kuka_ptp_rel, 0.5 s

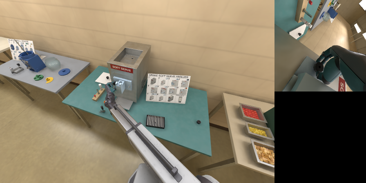R joints -58 73 208 -119 -33 36, 608 648 268, 99 -12 -2, 12 99 4, 23, tips 7 26 121, 25 63 122, 5 65 122, -8 29 65, -17 31 57. Torso joints 704. Base. Head 21 48. Camera 27 201 961, 62 24 -75, 36 -93 0

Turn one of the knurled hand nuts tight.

PTP_REL {A1 0.11, A2 -0.75, A3 0.9, A4 -4.81, A5 -2.21, A6 9.44}
GRIP(8.0)
SET_thumb({thumb_x 2.4, thumb_y -6.3, thumb_z 4.3})
SET_index({index_x -0.1, index_y 2.9, index_z 1.2})
SET_middle({middle_x 1.0, middle_y 4.7, middle_z 2.3})
